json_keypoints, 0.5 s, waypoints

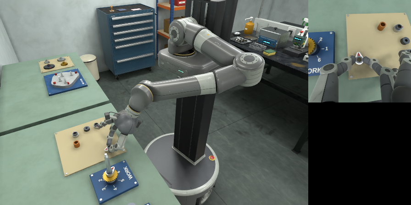R 578 81 889, 53 -22 -82, -34 -94 3, 18, tips 0 -22 175, 30 113 166, 0 19 178, -30 111 167. Base. Camera 848 678 1551, -54 -62 -58, -75 66 -1
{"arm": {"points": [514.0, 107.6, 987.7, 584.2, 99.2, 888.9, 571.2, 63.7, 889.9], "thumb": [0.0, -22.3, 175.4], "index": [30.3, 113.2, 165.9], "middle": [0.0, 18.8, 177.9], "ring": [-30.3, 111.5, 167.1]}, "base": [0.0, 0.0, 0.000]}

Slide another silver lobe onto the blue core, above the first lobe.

{"arm": {"points": [515.8, 106.0, 1025.6, 584.7, 98.3, 927.0, 579.3, 76.1, 927.6], "thumb": [0.0, -16.9, 173.6], "index": [30.3, 98.0, 174.8], "middle": [0.0, 9.7, 174.8], "ring": [-30.3, 100.0, 174.1]}, "base": [0.2, 0.0, 0.000]}
